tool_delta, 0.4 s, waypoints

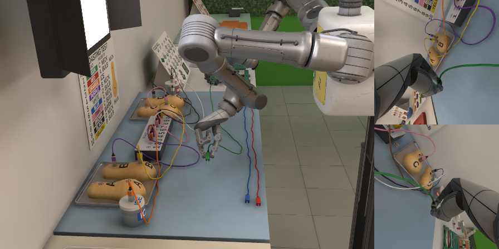R 93 667 1950, 6 85 52, -95 -11 29, 1, tips 17 39 134, 17 64 135, 7 49 67, -11 46 60. L 35 684 1282, -5 85 -52, 99 -1 -11, 2, tips 16 -37 134, 17 -62 136, 7 -49 68, -11 -47 60. Base. Camera 801, -2 41 91, 100 5 0

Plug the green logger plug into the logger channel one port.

R510570447502532516499t501514495i502486495m500500500r500499501 L514440444501534501498t499476491i505525489m500500500r500500500 B500500500
